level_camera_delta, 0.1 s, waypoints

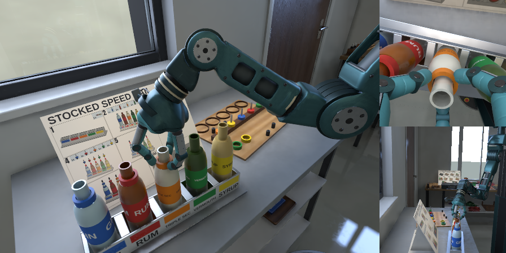R -75 302 366, -12 99 2, 96 11 25, 32, tips 0 -25 152, 21 12 152, -21 12 151. Base. Camera 503, -3 52 85, 100 6 0

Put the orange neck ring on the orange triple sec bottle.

R499500500500500500487t500499500i501500500m499500500 B500500500
